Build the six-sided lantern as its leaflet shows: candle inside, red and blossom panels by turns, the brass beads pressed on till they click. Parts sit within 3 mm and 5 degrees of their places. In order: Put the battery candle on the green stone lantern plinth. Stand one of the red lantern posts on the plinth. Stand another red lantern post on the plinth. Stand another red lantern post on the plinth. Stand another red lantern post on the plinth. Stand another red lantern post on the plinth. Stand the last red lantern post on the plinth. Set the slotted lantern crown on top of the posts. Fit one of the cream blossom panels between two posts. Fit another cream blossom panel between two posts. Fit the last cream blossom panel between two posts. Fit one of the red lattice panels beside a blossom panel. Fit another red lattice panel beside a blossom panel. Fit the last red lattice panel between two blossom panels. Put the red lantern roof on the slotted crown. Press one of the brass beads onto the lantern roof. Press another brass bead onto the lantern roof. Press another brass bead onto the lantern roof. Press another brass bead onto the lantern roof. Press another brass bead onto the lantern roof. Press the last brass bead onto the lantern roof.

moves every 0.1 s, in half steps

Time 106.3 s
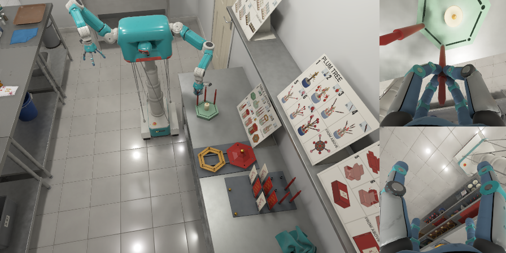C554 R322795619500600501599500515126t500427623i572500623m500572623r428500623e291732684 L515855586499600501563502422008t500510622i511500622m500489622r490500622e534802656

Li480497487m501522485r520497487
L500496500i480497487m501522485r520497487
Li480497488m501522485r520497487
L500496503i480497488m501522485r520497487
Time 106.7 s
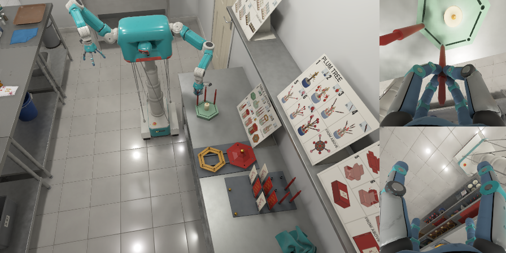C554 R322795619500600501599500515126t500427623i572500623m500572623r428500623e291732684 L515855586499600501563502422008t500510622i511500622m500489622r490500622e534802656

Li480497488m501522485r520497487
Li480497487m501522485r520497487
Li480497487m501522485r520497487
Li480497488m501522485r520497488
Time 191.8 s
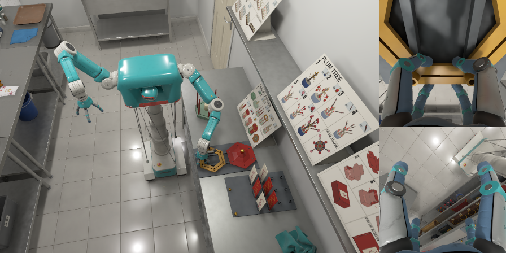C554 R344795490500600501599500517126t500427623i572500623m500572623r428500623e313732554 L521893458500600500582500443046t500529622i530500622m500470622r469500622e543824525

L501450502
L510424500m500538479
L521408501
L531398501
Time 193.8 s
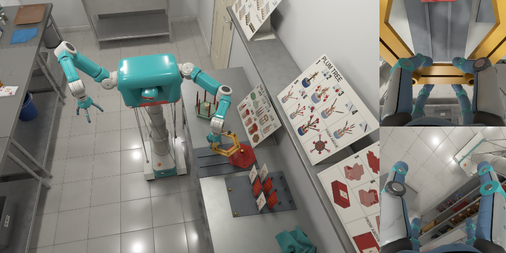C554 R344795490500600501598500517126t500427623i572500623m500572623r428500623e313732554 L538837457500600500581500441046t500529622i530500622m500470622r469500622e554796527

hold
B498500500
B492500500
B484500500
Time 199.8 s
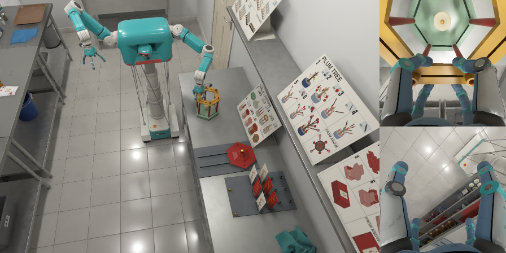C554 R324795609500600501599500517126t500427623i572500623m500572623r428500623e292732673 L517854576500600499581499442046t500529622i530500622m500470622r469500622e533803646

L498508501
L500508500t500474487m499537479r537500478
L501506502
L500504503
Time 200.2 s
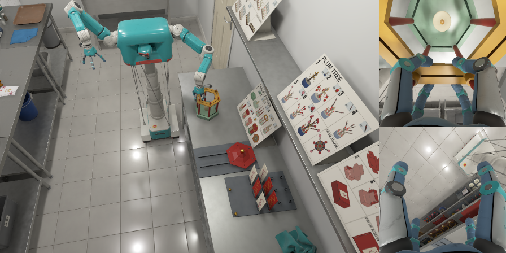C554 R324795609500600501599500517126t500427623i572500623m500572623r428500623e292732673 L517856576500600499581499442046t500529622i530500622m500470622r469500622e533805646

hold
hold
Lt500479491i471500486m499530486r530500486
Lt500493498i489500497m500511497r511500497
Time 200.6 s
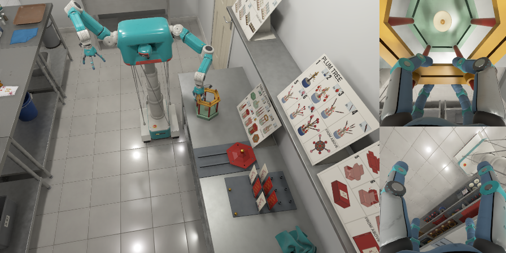C554 R324795609500600501599500517126t500427623i572500623m500572623r428500623e292732673 L517857576500600499581499442046t500529622i530500622m500470622r469500622e533805646

Lt500501500i501500500m500499500r499500500
Lt500502500i502500500m500498500r498500500
Lt500503500i503500500m500497500r498500500
Lt500503500i503500500m500497500r497500500
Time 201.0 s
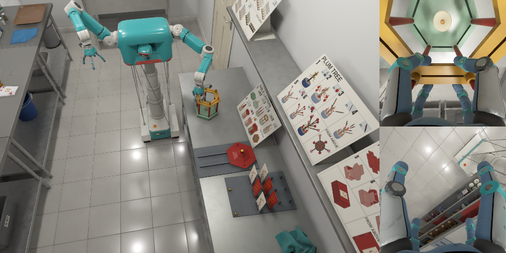C554 R324795609500600501599500517126t500427623i572500623m500572623r428500623e292732673 L517857576500600499581499442053t500532623i533500623m500467623r466500623e533805646

Lt500505500i504500500m500496500r496500500
Lt500505500i505500500m500496500r495500500
Lt500503500i503500500r497500500
Lm500499500r499500500
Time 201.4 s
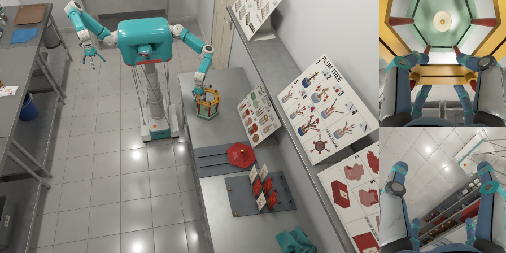C554 R324795609500600501599500517126t500427623i572500623m500572623r428500623e292732673 L517857576501600499581499442062t500538623i538500623m500462623r462500623e533805646

hold
L500496500
L500490500
L500466503
L502440503
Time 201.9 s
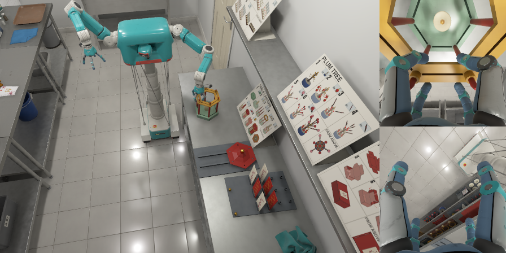C554 R324795609500600501599500517126t500427623i572500623m500572623r428500623e292732673 L517854576500600499581499442062t500538623i538500623m500462623r462500623e533803646

L510424510
L523426517497502500500
L550454535496502501500
L576482553496502501500
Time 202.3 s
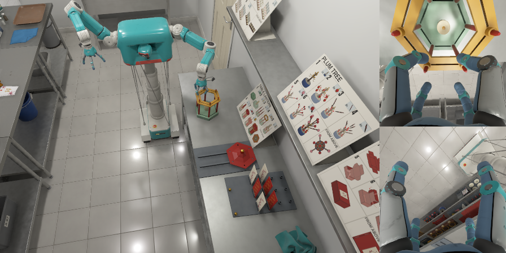C554 R324795609500600501599500517126t500427623i572500623m500572623r428500623e292732673 L523840580500600497581498441062t500538623i538500623m500462623r462500623e538797651

L586496560497502500500
L586498560496502498500
L582498558494502499500
L583498560494500499500
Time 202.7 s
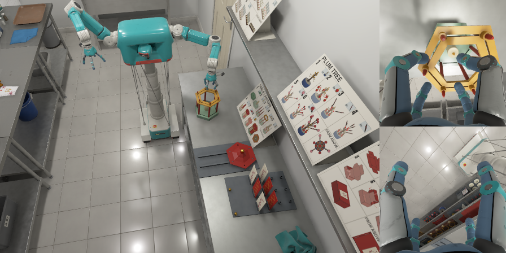C554 R324795609500600501599500517126t500427623i572500623m500572623r428500623e292732673 L541840593501600494580496440062t500538623i538500623m500462623r462500623e548795667

L586498560494500499500
L585498558494502499500
L580498555
L571498549497500500500
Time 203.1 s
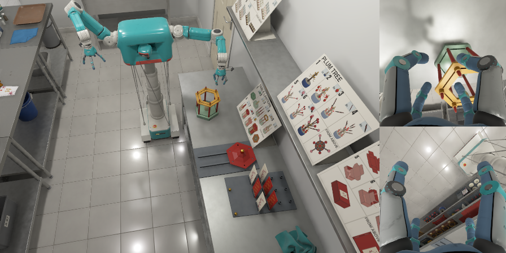C554 R324795609500600501599500517126t500427623i572500623m500572623r428500623e292732673 L558840604501600490580493440062t500538623i538500623m500462623r462500623e552791682

L558498539497500500500
L543498530497502500500
L522498516
hold
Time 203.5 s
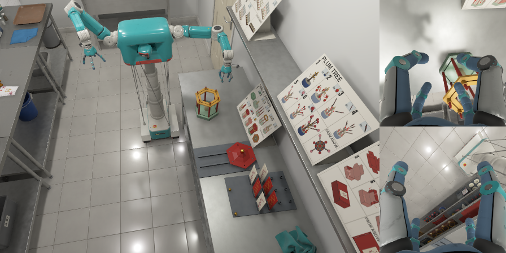C554 R324795609500600501599500517126t500427623i572500623m500572623r428500623e292732673 L570840612501599488579492439062t500538623i538500623m500462623r462500623e553788688

hold
hold
L500498503
B503500500
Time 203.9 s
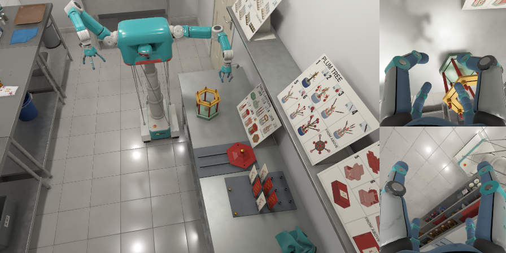C554 R324795609500600501599500517126t500427623i572500623m500572623r428500623e292732673 L570840612501599488579492439062t500538623i538500623m500462623r462500623e553788689

B508500500
L500498497 B514500500
B520500500
B526500500
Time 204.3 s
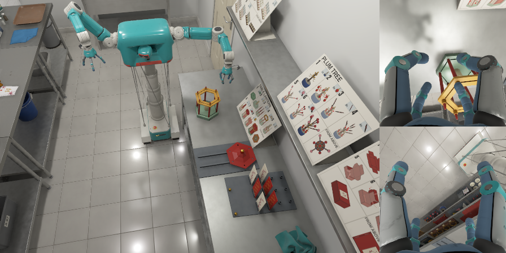C554 R324795605500600500599500517126t500427623i572500623m500572623r428500623e293732667 L570840608501599488579492439062t500538623i538500623m500462623r462500623e554788683

B531500500
B536500500
B542500500
B547500499
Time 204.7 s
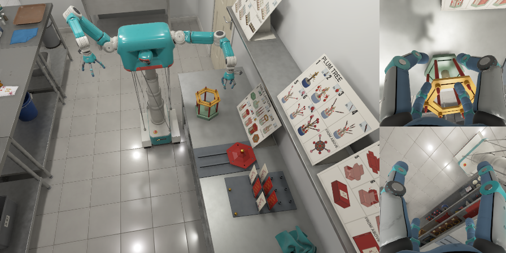C554 R327795590500600500599500517126t500427623i572500623m500572623r428500623e296732651 L573840593501599488579492439062t500538623i538500623m500462623r462500623e557788667

B551500499
B556500499
B560500499
B562500499
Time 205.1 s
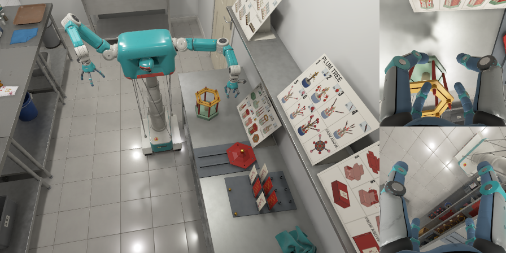C554 R332795563500600501599500517126t500427623i572500623m500572623r428500623e300732627 L578840566501599488579492439062t500538623i538500623m500462623r462500623e561788643

B565500499
B567500499
B569500499
B570500499
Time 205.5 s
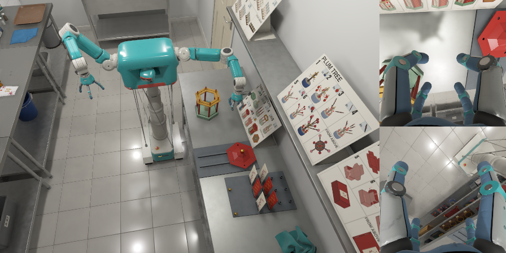C554 R337795534500600501599500517126t500427623i572500623m500572623r428500623e305732598 L582840536501599488579492439062t500538623i538500623m500462623r462500623e567788613

B572500500
B571500500
B572500500
B571500500
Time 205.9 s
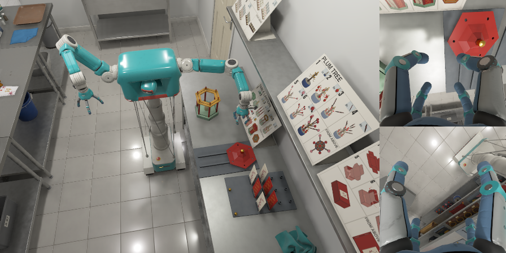C554 R342795503500600501599500517126t500427623i572500623m500572623r428500623e310732567 L588840505501599488579492439062t500538623i538500623m500462623r462500623e572788582

B571500500
B568500499
B567500499
B565499500
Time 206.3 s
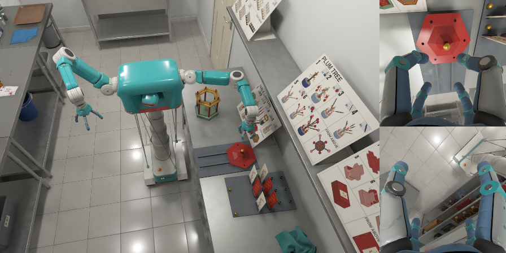C554 R346795476500600501599500517126t500427623i572500623m500572623r428500623e316732536 L592840478501599488579492439062t500538623i538500623m500462623r462500623e577788551

B561499500
B558499501
B553500502
B550500502
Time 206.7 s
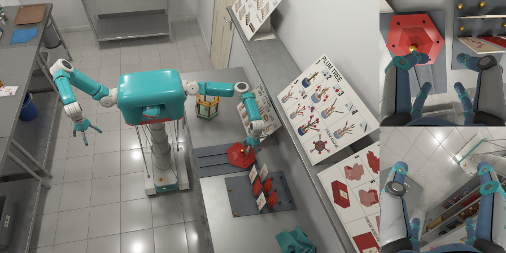C554 R350795450500600501599500516126t500427623i572500623m500572623r428500623e320732512 L596840450501599489578492439062t500538623i538500623m500462623r462500623e581788525

B545500502
B540500502
B535500502
B530500502
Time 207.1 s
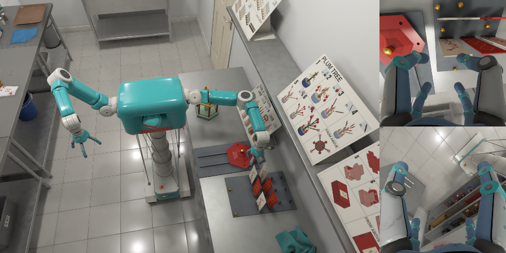C554 R354795429500600501599500516126t500427623i572500623m500572623r428500623e323732494 L600840430501599489578492439062t500538623i538500623m500462623r462500623e584788507

B523500502
B518500502
B512500501
B506500501
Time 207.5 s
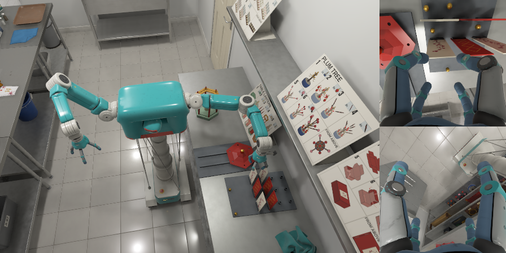C554 R355795421500600501599500516126t500427623i572500623m500572623r428500623e324732485 L601840422501599489579492439062t500538623i538500623m500462623r462500623e586788499

hold
hold
hold
hold
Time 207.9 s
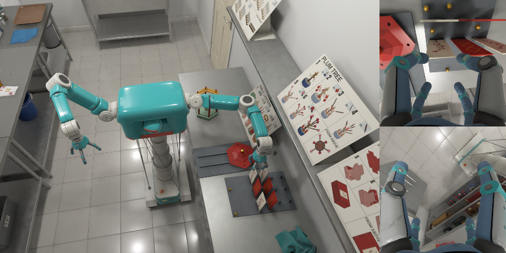C554 R355795421500600501599500516126t500427623i572500623m500572623r428500623e324732485 L601840422501599488579492439062t500538623i538500623m500462623r462500623e586788498

L500502500
L503516500t500492500i492500500m500509500r509500500
L506534501t500489500i489500500m500512500r511500500
L504546499499498498500t500489500i489500500m500512500r511500500
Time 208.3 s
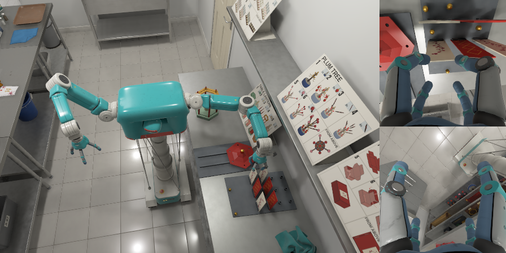C554 R355795421500600501599500516126t500427623i572500623m500572623r428500623e324732485 L602844422501599488579492439051t500532623i533500623m500468623r467500623e586790498

L502550499t500489500i489500500m500512500r511500500
L500542500t500498500i497500500m500503500r503500500
L501528502t500490496i485500494m500516493r516500494
L501514502t500496500i496500500m500504500r504500500
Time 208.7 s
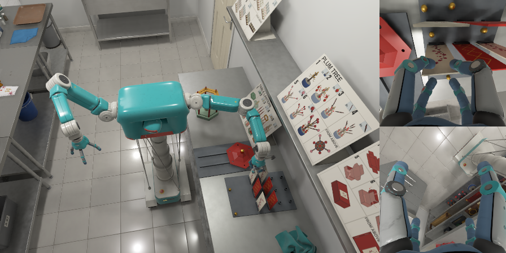C554 R355795421500600501599500516126t500427623i572500623m500572623r428500623e324732485 L602853421502599488579491439034t500524623i525500623m500477623r475500623e586793498

Lt500497501
Lm500496503
Lt500491496i487500494m500513494r514500494
Lt500500501i499500501m500499501r501500501
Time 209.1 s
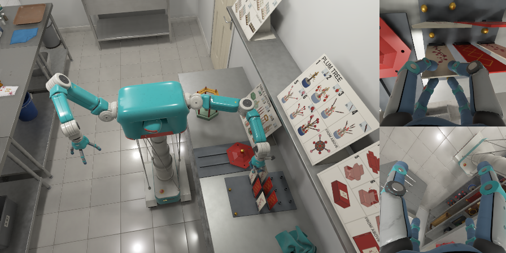C554 R355795421500600501599500516126t500427623i572500623m500572623r428500623e324732485 L603854422502599488579491439023t500519622i519500622m500482622r481500622e586794498

Lt500492496i489500495m500512495r511500495
Lt500505502i506500503m500493503r493500503
Li505500502
Lr493500503
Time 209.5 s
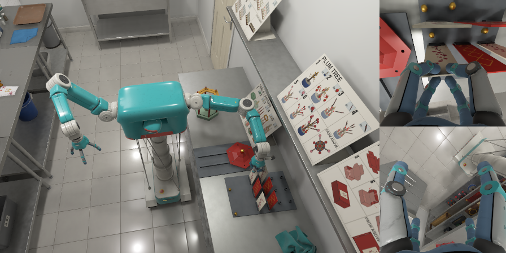C554 R355795421500600501599500516126t500427623i572500623m500572623r428500623e324732485 L603854422502599488579491439016t500516621i514500620m500487621r486500621e586794498

hold
hold
Lt500496500i496500500m500504500r504500500
hold
Lt500496500i496500500r504500500
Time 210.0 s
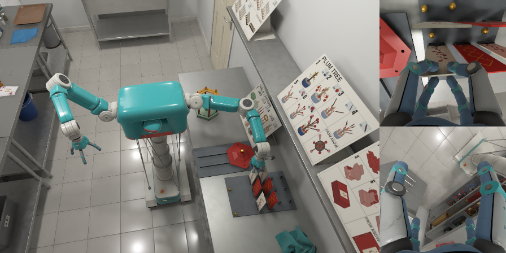C554 R355795421500600501599500516126t500427623i572500623m500572623r428500623e324732485 L603854422502599488579491439023t500518623i518500623m500482623r482500623e586794498

Lt500496500i496500500m500505500r504500500
Lt500496500i496500500m500504500r504500500
Lt500496500i496500500m500504500r504500500
Lt500496500i496500500m500505500r505500500
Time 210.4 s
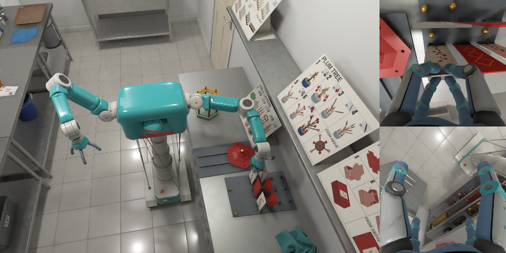C554 R355795421500600501599500516126t500427623i572500623m500572623r428500623e324732485 L603854422502599488579491439012t500513623i513500623m500487623r487500623e586794498

Lt500496500i496500500m500505500r505500500
Lt500496500i495500500m500505500r505500500
Lt500499500i495500500m500503500r505500500
Lt500496498i494500497m500507497r507500497
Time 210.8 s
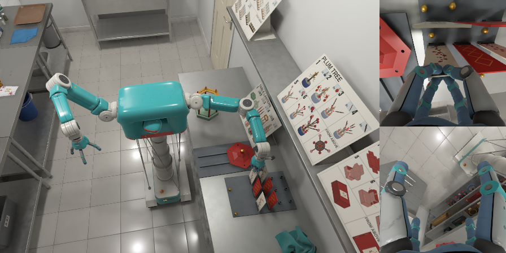C554 R355795421500600501599500516126t500427623i572500623m500572623r428500623e324732485 L603854422502599488579491439006t500510623i510500624m500490624r490500624e586794498

Lt500487492i482500488m500520487r519500487
Lt500479485i472500476m500530476r529500476
Lt500478484i470500474m500531473r531500473
L500482500
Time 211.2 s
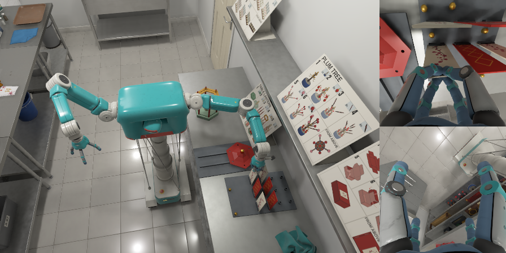C554 R355795421500600501599500516126t500427623i572500623m500572623r428500623e324732485 L603854422502599488579491439001t500508622i508500622m500493622r493500622e586794498

L500454500500498500500i471500476r529500475
L489436496500490500500
L471436485500478500500
L459442476503470500500
